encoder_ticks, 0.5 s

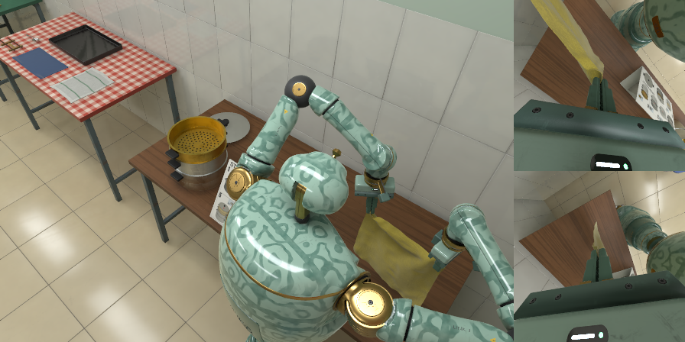R joints 105 61 -82 128 151 -125 22, 337 -249 477, 1 1 -100, -100 0 -1, 2. L joints 140 12 -118 112 152 -68 139, 335 2 478, -1 -11 -99, -69 72 -7, 2. Torso joints 457. Base. Camera -405 -419 1462, 41 56 -72, 80 -59 -1
3246,2747,1116,3500,3762,625,2299,2,3637,2183,700,3320,3779,1278,3625,2,457,0,0,2048

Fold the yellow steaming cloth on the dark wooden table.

3260,2741,1107,3498,3774,609,2312,0,3637,2184,702,3320,3780,1279,3625,4,457,0,0,2048
